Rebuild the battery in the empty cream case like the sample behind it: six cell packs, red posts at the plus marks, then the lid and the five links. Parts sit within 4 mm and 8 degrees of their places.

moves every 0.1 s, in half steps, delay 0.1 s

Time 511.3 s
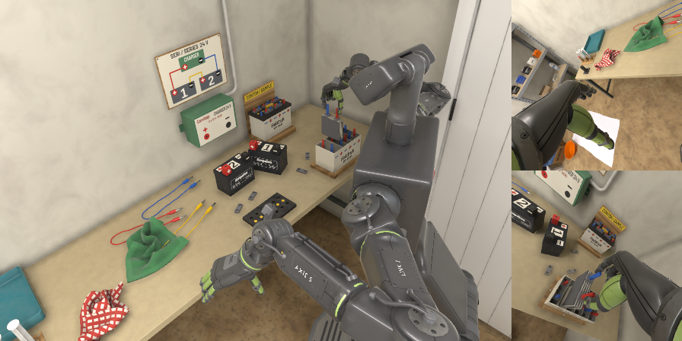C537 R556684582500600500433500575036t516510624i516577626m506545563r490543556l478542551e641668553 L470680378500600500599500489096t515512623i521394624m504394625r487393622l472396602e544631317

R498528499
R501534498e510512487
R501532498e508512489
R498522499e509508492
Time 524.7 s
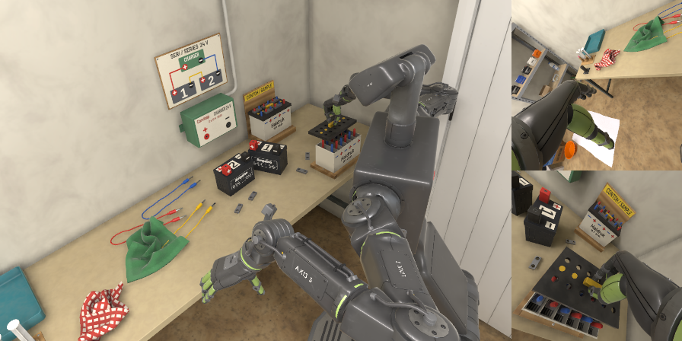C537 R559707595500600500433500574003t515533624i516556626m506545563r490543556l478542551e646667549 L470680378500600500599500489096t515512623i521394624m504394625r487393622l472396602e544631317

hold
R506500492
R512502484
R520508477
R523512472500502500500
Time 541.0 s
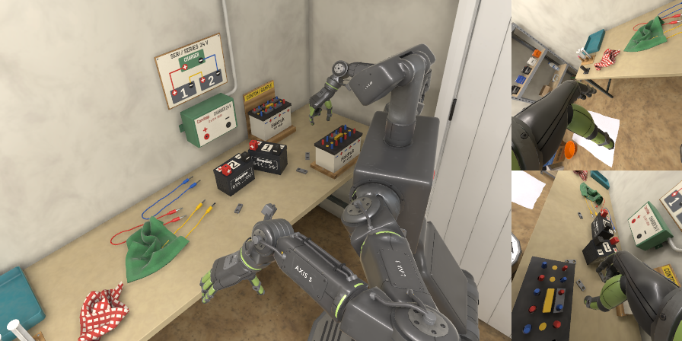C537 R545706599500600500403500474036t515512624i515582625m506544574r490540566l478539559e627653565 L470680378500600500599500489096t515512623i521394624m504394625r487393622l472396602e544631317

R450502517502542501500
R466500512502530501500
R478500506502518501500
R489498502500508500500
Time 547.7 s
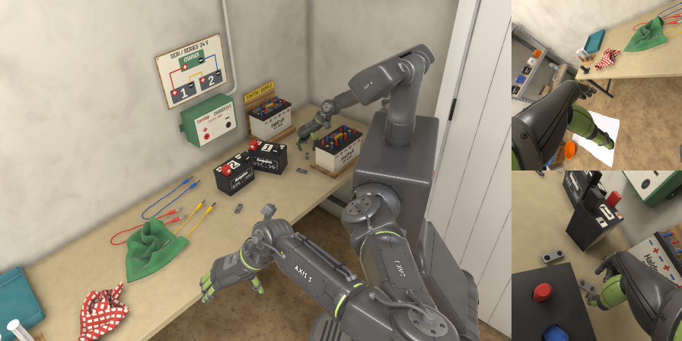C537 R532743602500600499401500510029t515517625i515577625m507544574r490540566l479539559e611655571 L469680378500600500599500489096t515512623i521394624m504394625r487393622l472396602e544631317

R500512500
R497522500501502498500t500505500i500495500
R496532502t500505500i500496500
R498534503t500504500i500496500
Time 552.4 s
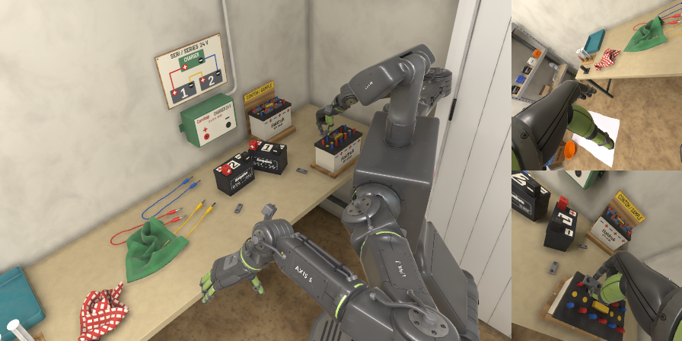C537 R550711584500600500432500574006t515532624i515562626m507544564r490542557l478541552e642654555 L470680378500600500599500489096t515512623i521394624m504394625r487393622l472396602e544631317

hold
hold
R500504497
R499510494500498500500
R499516494
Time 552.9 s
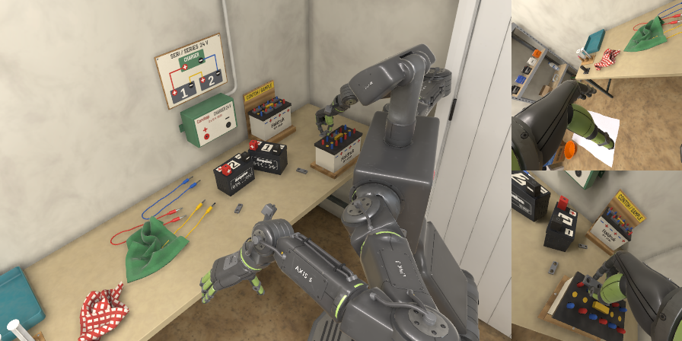C537 R549712584500600500432500574006t515532624i515562626m507544564r490542557l478541552e642654555 L470680378500600500599500489096t515512623i521394624m504394625r487393622l472396602e544631317

R500520497500498500500t502508498i501494498
R498522499500498500500
R498522499
R500522500
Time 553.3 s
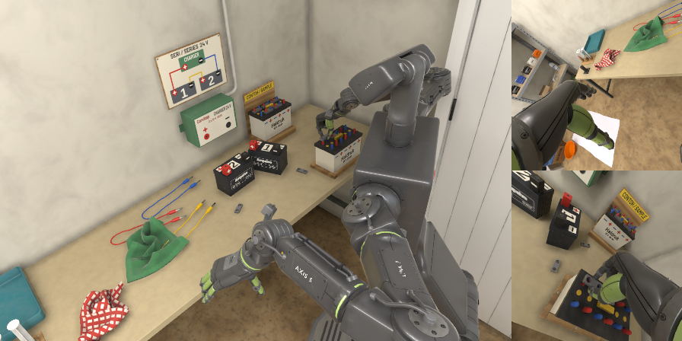C537 R550716583500600500431500572006t516532624i515562625m507544564r490542557l478541552e641654555 L470680378500600500599500489096t515512623i521394624m504394625r487393622l472396602e544631317

R500522500
R498514499
R498508499
R498504499
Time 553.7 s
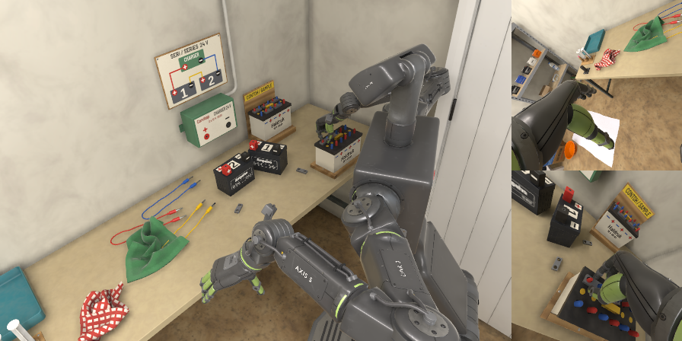C537 R550721583500600500431500572006t516532624i515562625m507544564r490542557l478541552e640653556 L470680378500600500599500489096t515512623i521394624m504394625r487393622l472396602e544631317

hold
hold
Rt500504499i500496499
R498498499t500499500i500499500
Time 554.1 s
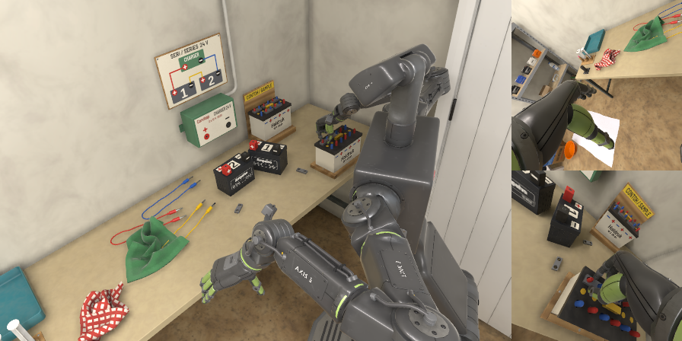C537 R550721583500600500431500572006t516532624i515562625m507544564r490542557l478541552e640653556 L470680378500600500599500489096t515512623i521394624m504394625r487393622l472396602e544631317

Rt500498500i500502500
R499496502t501496500i500504500
R499492502t501489500i500511500m500500502r500500502l500500502
R500486500t500487500i500513500m500500504l500500503
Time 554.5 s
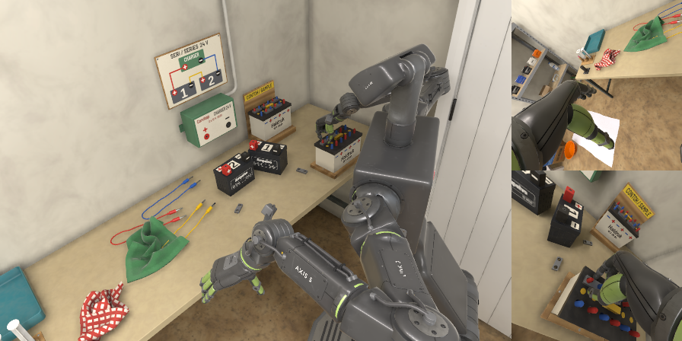C537 R549720583500600500431500572011t516529625i515566625m507544564r490542558l478541552e640653556 L470680378500600500599500489096t515512623i521394624m504394625r487393622l472396602e544631317

R498476499m499500506r500497504l500498505
R497466500t499495500i500504500m499500506r500497504
R494456501500506500500m500500505l500500502
R491454498500512500500m500500504r500500502l501500502
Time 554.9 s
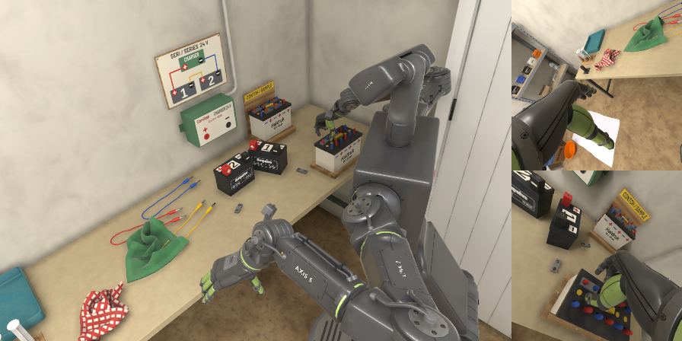C537 R549715583500600500431500573029t515517625i515577626m506544571r490539562l478539557e641653555 L470680378500600500599500489096t515512623i521394624m504394625r487393622l472396602e544631317

R482460494500522500500r500500502
R475470494500534500500
R465482494501548498500r500501501
R459490492501558498500r500501501
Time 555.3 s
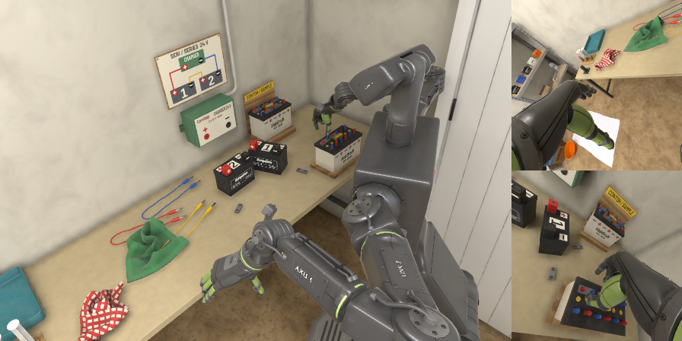C537 R546707582499600500448500585029t515516625i515577626m506544574r490539565l479540559e637653559 L470680378500600500599500489096t515512623i521394624m504394625r487393622l472396602e544631317

R456496489501564498500r500501501
R454500488500566500500
R454502488500568500500
R454502488501568498500e376486529 Le500500500
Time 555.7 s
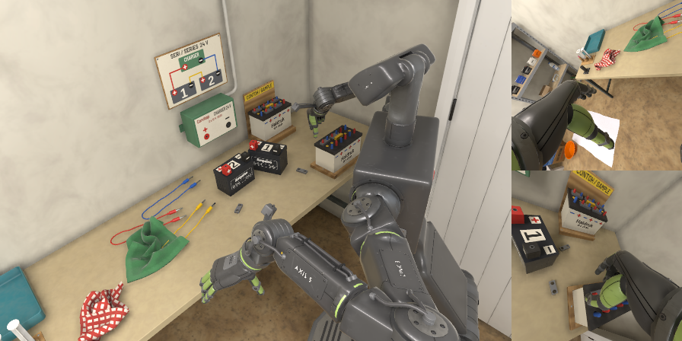C537 R536707579499600500493500600029t515516625i515577626m506544574r490540566l479540559e616651569 L469680378500600500599500489096t515512623i521394624m504394625r487393622l472396602e544631317

R456500489501566498500
R460498490501562498500
R467502490500554500500
R473502492500542500500
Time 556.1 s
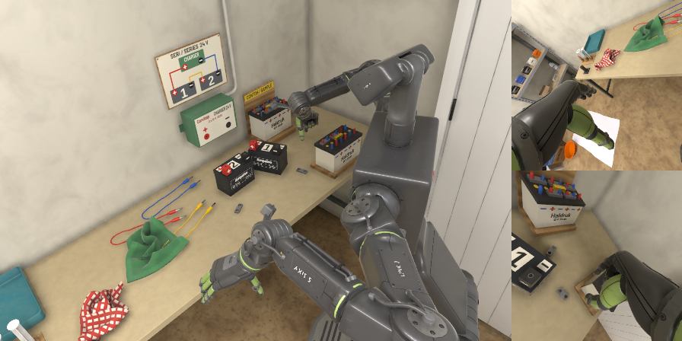C537 R527707577501600500539500592029t515516625i515577626m506544574r490540566l479540559e592649574 L469680378500600500599500489096t515512623i521394624m504394625r487393622l472396602e544631317

R482500494500528500500
R490498497500518500500
hold
hold
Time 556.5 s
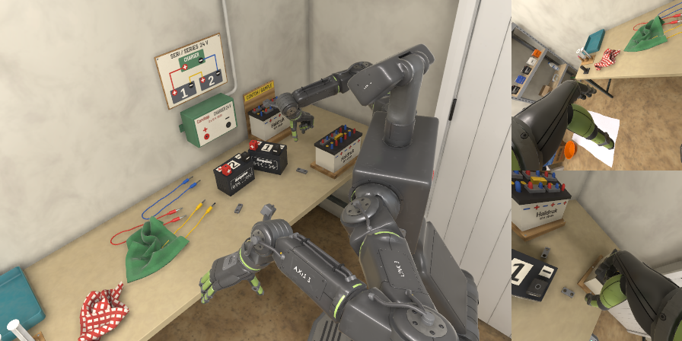C537 R523707576500600500556500583029t515516625i515577626m506544574r490540566l479540559e581649573 L469680378500600500599500489096t515512623i521394624m504394625r487393622l472396602e544631317

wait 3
R503498500
hold
hold
R502498501
hold
R502500501
R503508500
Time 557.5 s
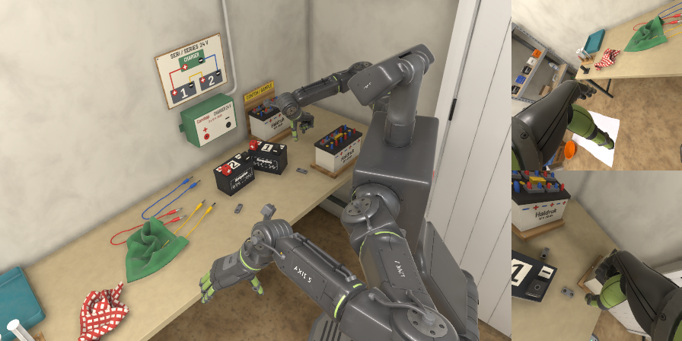C537 R523707576500600500556500583029t515516625i515577626m506544574r490540566l479540559e582649573 L469680378500600500599500489096t515512623i521394624m504394625r487393622l472396602e544631317

R504520501
R505540504
R506558505500502500500e497512500
R505572504
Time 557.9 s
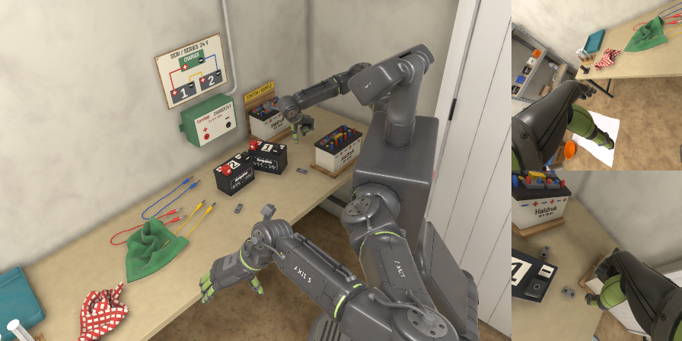C537 R524712577500600500556500583029t515516625i515577626m506544574r490540566l479540559e582651573 L469680378500600500599500489096t515512623i521394624m504394625r487393622l472396602e544631317

R504582501
R503588500
R503586500
R502578501
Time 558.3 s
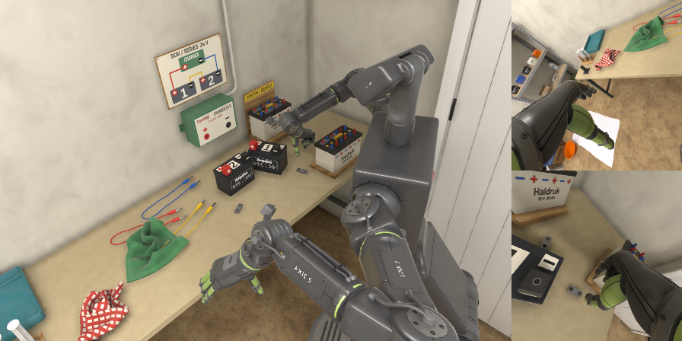C537 R525730577501600500557500582029t515516625i515577626m506544574r490540566l479540559e579657573 L469680378500600500599500489096t515512623i521394624m504394625r487393622l472396602e544631317

R500564500e482522494
R501544498e488512496
R501526498e492510497
R503512500e498506499
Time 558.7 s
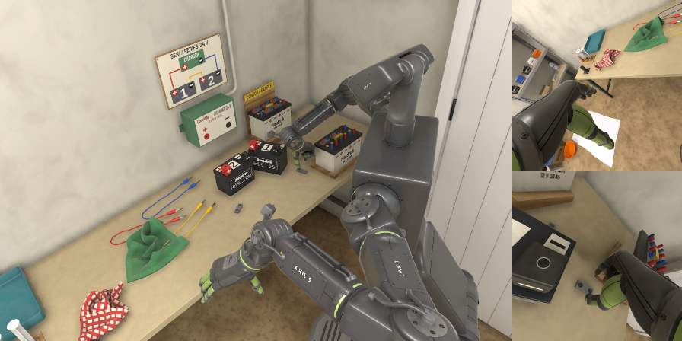C537 R524744577500600500557500582029t515516625i515577626m506544574r490540566l479540559e575662571 L469680378500600500599500489096t515512623i521394624m504394625r487393622l472396602e544631317

hold
hold
hold
R498506499t500506500i500495500
R498516499
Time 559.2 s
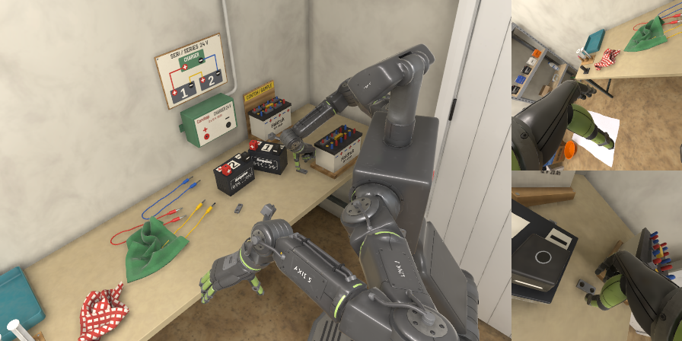C537 R525746577500600500557500582029t515516625i515577626m506544574r490540566l479540559e575663571 L469680378500600500599500489096t515512623i521394624m504394625r487393622l472396602e544631317

R498526496t500505500i500494500
R500530497t500505500i500494500
R501524498t500505500i500494500
R500516500t500505500i500494500
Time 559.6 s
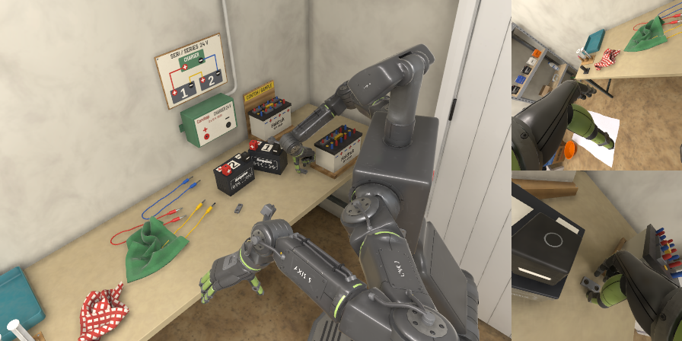C537 R524751577501600500557500582019t515523625i515570626m506544574r490540566l479540559e573665570 L469680378500600500599500489096t515512623i521394624m504394625r487393622l472396602e544631317

R501508498t500505500i500494500
R503506500t500506500i500493500
R503506500500498500500t500506499i500492499
Rt500506499i501491499
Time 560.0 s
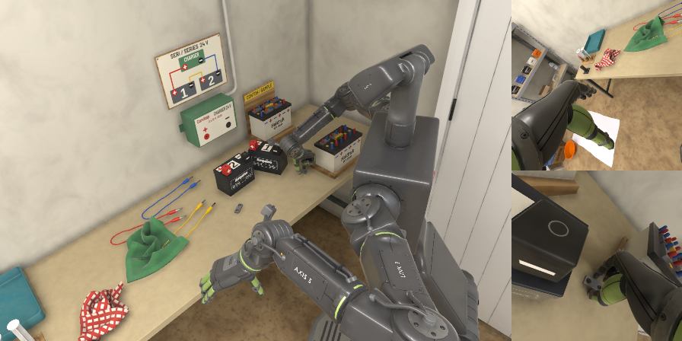C537 R524752577500600500557500582012t515528625i515566626m506544574r490540566l479540559e572666570 L469680378500600500599500489096t515512623i521394624m504394625r487393622l472396602e544631317

Rt500506499i501491499
Rt501501500i501495499
Rt501504498i502492497m500500499r500500499l500500499
Rt501507498i502490497m500500497r500500497l500500497
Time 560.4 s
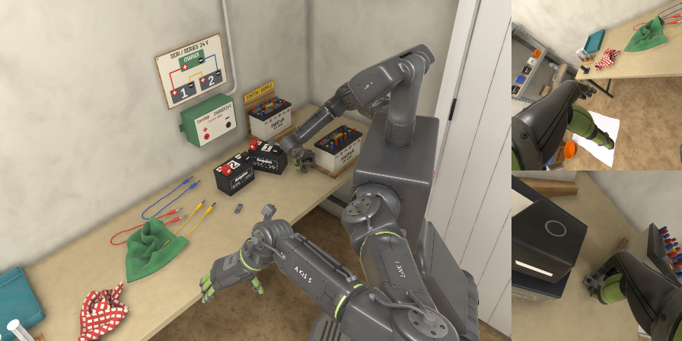C537 R524752577500600501557499582007t515531625i515563627m506544574r490540566l479540559e573666570 L469680378500600500599500489096t515512623i521394624m504394625r487393622l472396602e544631317

Ri501490497
R500506497m500500497r500500497l501500498
Rm500500497r500500497l501501498
Rm500500497l500501498
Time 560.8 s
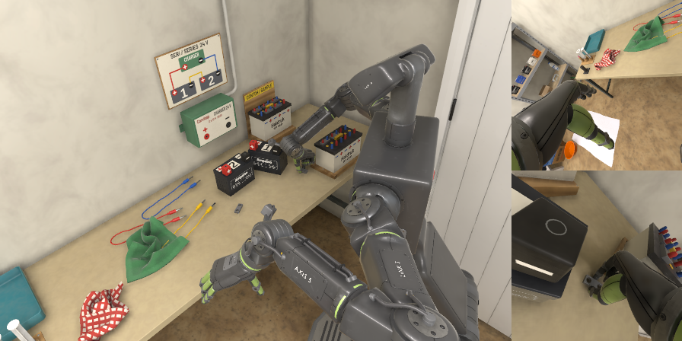C537 R524752577500600501557499582006t515532624i515562626m506544571r490540562l479540556e572666570 L469680378500600500599500489096t515512623i521394624m504394625r487393622l472396602e544631317

R500504497m500500497r500500497l500500498
R500494497m500500497r500501498l500500498
R500480497
R500454500t500507498m500500497r500501499l500501499
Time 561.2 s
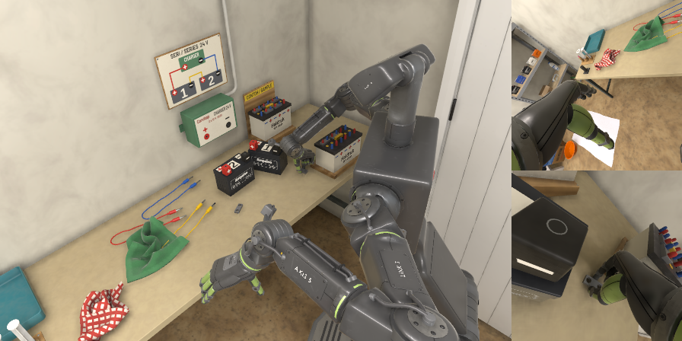C537 R524752576500600500556499583006t515532624i515561626m506544567r490540559l479540554e573666570 L469680378500600500599500489096t515512623i521394624m504394625r487393622l472396602e544631317

R500430500e516466509
R500404500r499501499e520458510
R503388500e527452510
R506382502500498500500
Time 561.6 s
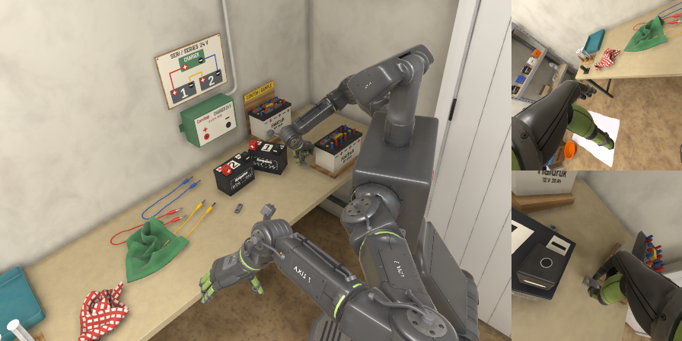C537 R524738577500600500556500583007t515531624i515561626m506544565r490541558l478541553e576660572 L469680378500600500599500489096t515512623i521394624m504394625r487393622l472396602e544631317

R509388504500494500500
R522406511500484500500
R536428519498472499500
R553452529498458499500
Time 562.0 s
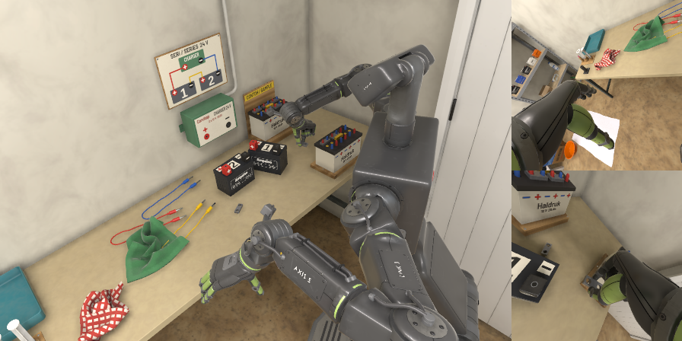C537 R526715578500600500551500586007t515531624i515561626m506544565r490542558l478541553e585651574 L469680378500600500599500489096t515512623i521394624m504394625r487393622l472396602e544631317

R567474537500446500500
R579494544500438500500
R584504548500432500500
R587506547500430500500
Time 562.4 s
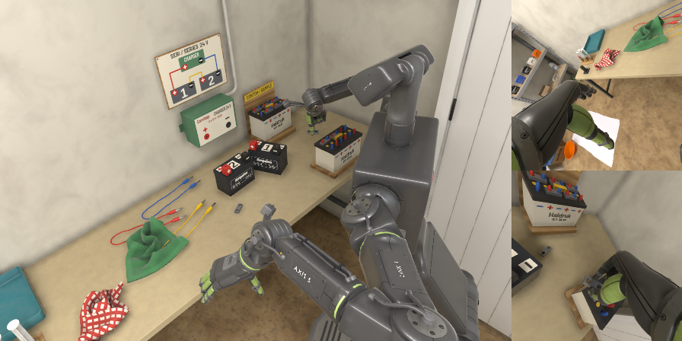C537 R540709586500600500516500599007t515531624i515561626m506544565r490542558l478541553e611651571 L469680378500600500599500489096t515512623i521394624m504394625r487393622l472396602e544631317

R587506547500430500500
R584506548498430499500e619510417
R579506544499434502500e594512421
R566506539499444502500
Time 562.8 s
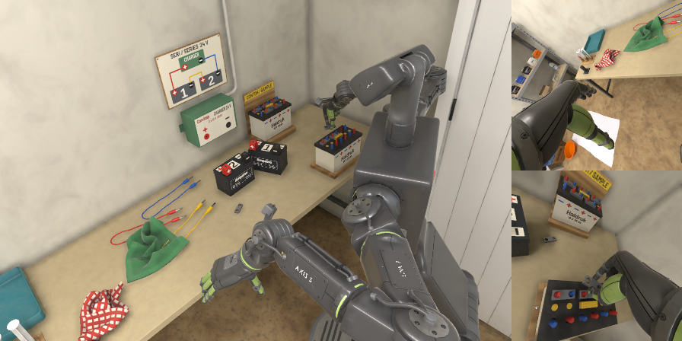C537 R558710596501600499465501594007t515531624i515561626m506544565r490542558l478541553e641653556 L470680378500600500599500489096t515512623i521394624m504394625r487393622l472396602e544631317

R553504532500454500500
R535500524502468501500
R522500514502480501500
R508500506
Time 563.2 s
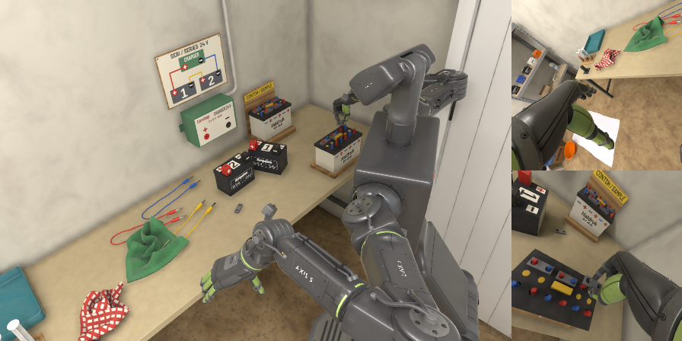C537 R570711603500600500435500576007t515531624i515561626m506544565r490542558l478541553e651653546 L470680378500600500599500489096t515512623i521394624m504394625r487393622l472396602e544631317

hold
hold
R498498499
hold
R498502499
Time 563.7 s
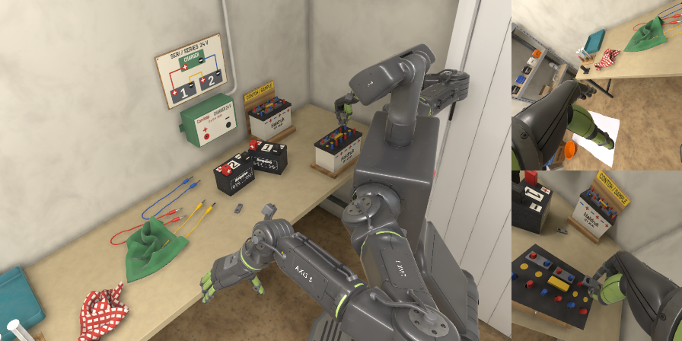C537 R572712604500600500432500574007t515531624i515561626m506544565r490542558l478541553e651653545 L470680378500600500599500489096t515512623i521394624m504394625r487393622l472396602e544631317

R497508498500502500500t502508498i501493498r500501499
R497514498
R497520498500502500500
R498522499501502498500
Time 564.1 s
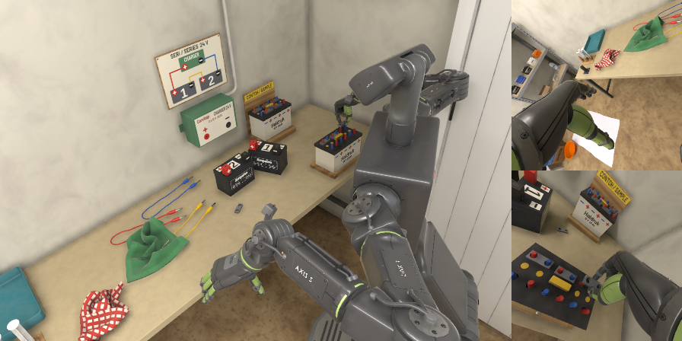C537 R572714603499600500433500574007t516531624i515561626m506544565r490542557l478541553e651653545 L470680378500600500599500489096t515512623i521394624m504394625r487393622l472396602e544631317

R498520499
R498520499
R498520499
R498514499
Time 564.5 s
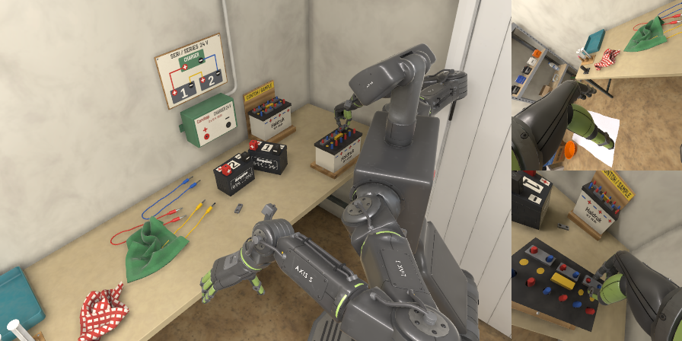C537 R572719603500600500434500575007t516531624i515561626m506544565r490542557l478541553e651653546 L470680378500600500599500489096t515512623i521394624m504394625r487393622l472396602e544631317

R498508499
R497502500
hold
hold
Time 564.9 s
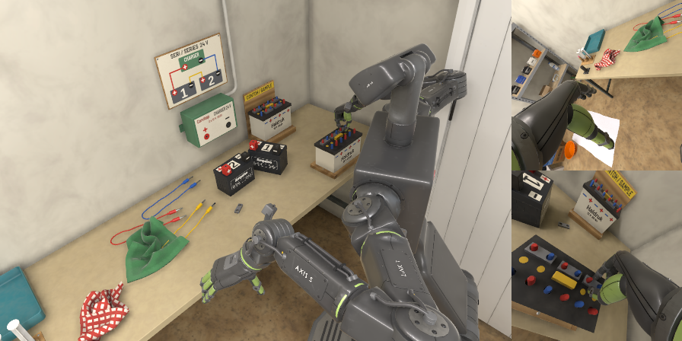C537 R572721603500600500434500575007t516531624i515561626m506544565r490542557l478541553e650653547 L470680378500600500599500489096t515512623i521394624m504394625r487393622l472396602e544631317

hold
hold
R496498499t500509498
R494498498
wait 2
Rt501506498i501494498
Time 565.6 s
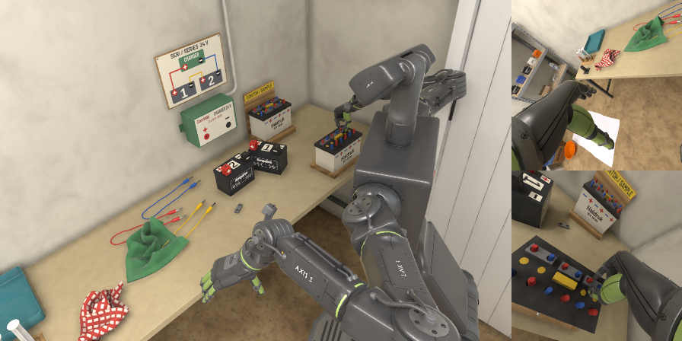C537 R571721603500600500434500575006t515531624i515561626m506544565r490542557l478541553e650653547 L470680378500600500599500489096t515512623i521394624m504394625r487393622l472396602e544631317

Rt500502500i500498500
R497496500t500499500i500501500
R497494500t500497500i500503500
R498490499t500495500i499505500
R498484499t500485500i499516500m500499504r500499504l500498502e504508495
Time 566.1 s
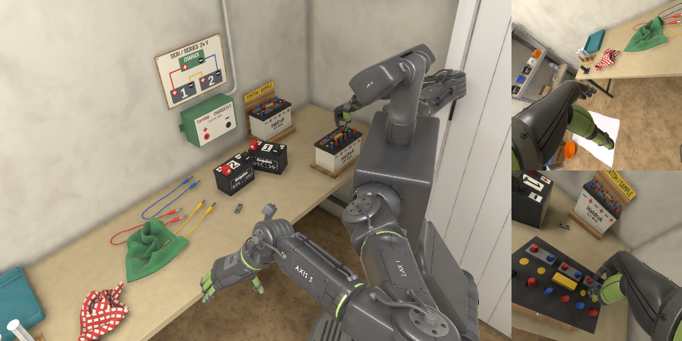C537 R571720603500600500434500575009t515529625i515562626m506544564r490542557l478541553e650653547 L470680378500600500599500489096t515512623i521394624m504394625r487393622l472396602e544631317

R498472499t500489500i500513500m500499505l500499504
R494460501i500508499
R483454502500496500500m500500506r500500502l500500503
R465454506500492500500r500500502
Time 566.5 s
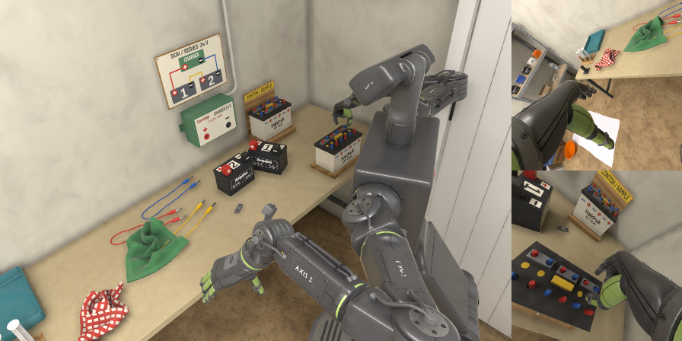C537 R571715603500600500434499575028t515517625i515577626m506543569r490541561l478540556e651653546 L470680378500600500599500489096t515512623i521394624m504394625r487393622l472396602e544631317

R440462513498488499500r500500502
R417474518498482499500r500500502l501500501
R394486521500476500500r500500502l501500501
R379494525500472500500l501500501
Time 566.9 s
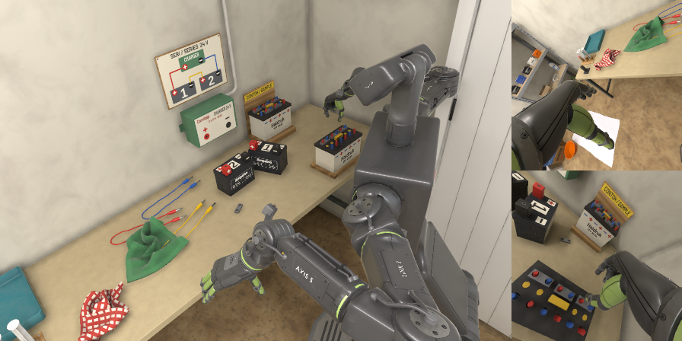C537 R559707605500600500427500568028t515517625i515577625m506543574r490541563l478540558e644652554 L470680378500600500599500489096t515512623i521394624m504394625r487393622l472396602e544631317

R371498526500470500500r500499501
R369500525502470501500r500499501l500499501
R370500523502470501500
R376504522502472501500
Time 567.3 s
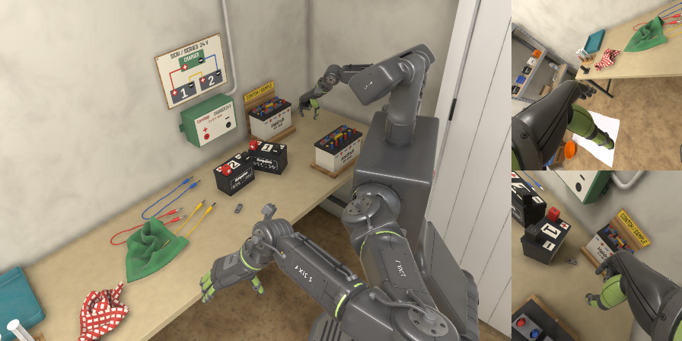C537 R532706611500600499414500551028t515517625i515577625m506543574r490541565l479539559e622651567 L469680378500600500599500489096t515512623i521394624m504394625r487393622l472396602e544631317

R393518520502476501500e388498526 Le500500500
R412534517502480501500
R438554513502484501500
R462578507502490501500
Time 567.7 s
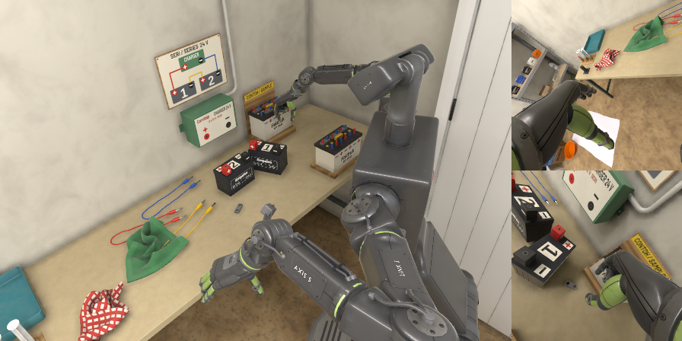C537 R508710615500600499406500534028t515517625i515577625m506543574r490540566l478539560e597651574 L469680378500600500599500489096t515512623i521394624m504394625r487393622l472396602e544631317

R485596504502496501500
R497602500
R503592500
R503574500
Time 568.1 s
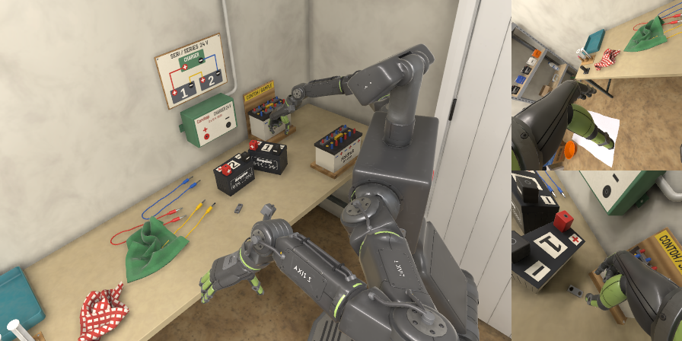C537 R503730616500600499404500529028t515517625i515577625m506543574r490540566l478539560e587659573 L469680378500600500599500489096t515512623i521394624m504394625r487393622l472396602e544631317

R503550500
R501530498
R501512498
R501502498
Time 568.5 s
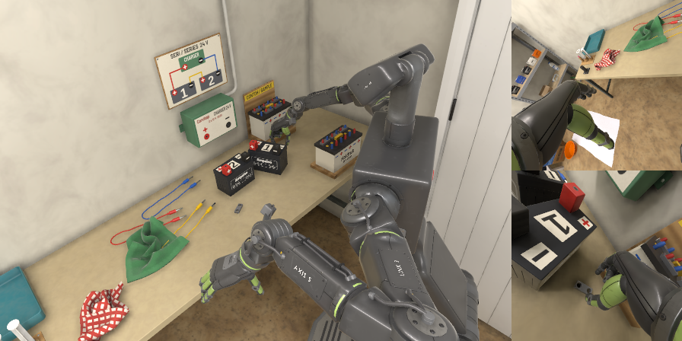C537 R503742616500600500404500529028t515517625i515577625m506543574r490540566l478539560e584665572 L469680378500600500599500489096t515512623i521394624m504394625r487393622l472396602e544631317

hold
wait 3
R504496498
hold
hold
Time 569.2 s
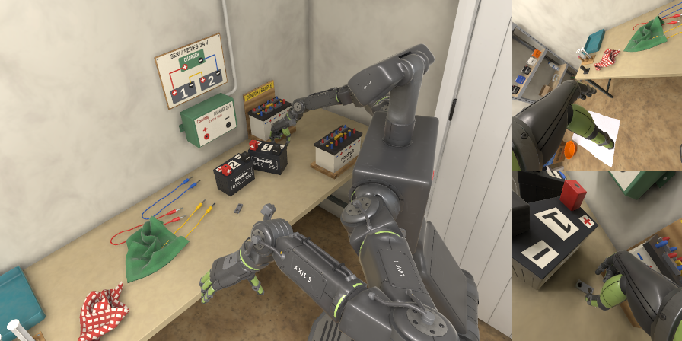C537 R503743616500600500404500529028t515517625i515577625m506543574r490540566l478539560e584665572 L469680378500600500599500489096t515512623i521394624m504394625r487393622l472396602e544631317

hold
R501504498t500506500i500495500
R501510496e492500501
R502522494t500505500i500495500
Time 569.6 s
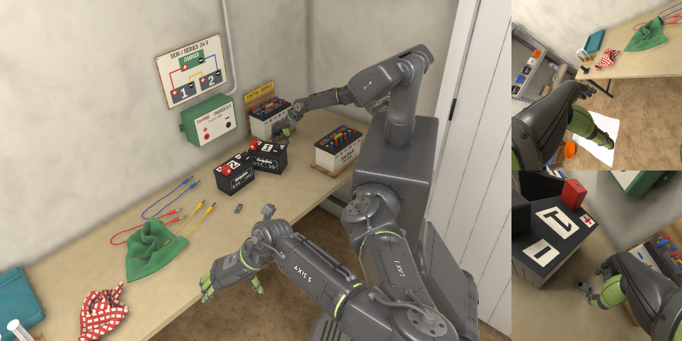C537 R503744616500600500404500529024t515520625i515574625m506543574r490540566l478539560e584665572 L469680378500600500599500489096t515512623i521394624m504394625r487393622l472396602e544631317

R501530496t500505500i500495500
R502534494t500505500i500495500
R502530497t500505500i500495500
R501522498t500505500i500495500
